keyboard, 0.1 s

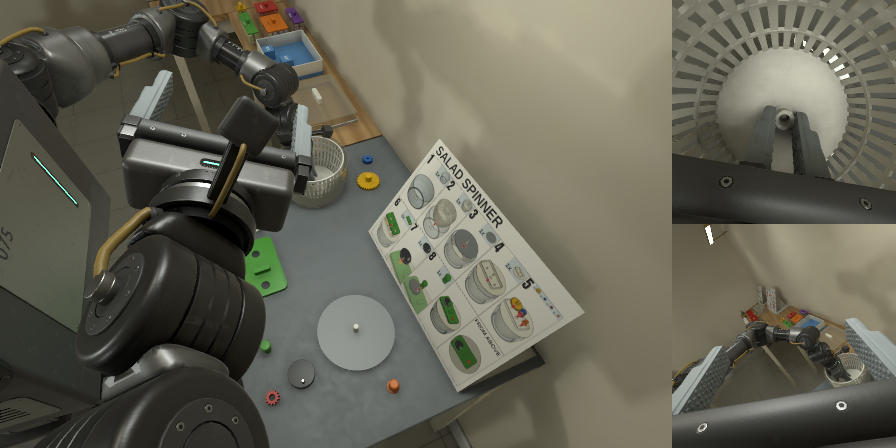R -95 216 289, -2 7 100, 95 31 0, 110. L -79 780 722, 26 97 -1, -5 0 -100, 17. Camera 818, -1 81 59, 100 2 0

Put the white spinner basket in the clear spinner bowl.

L> a1 f5 x17
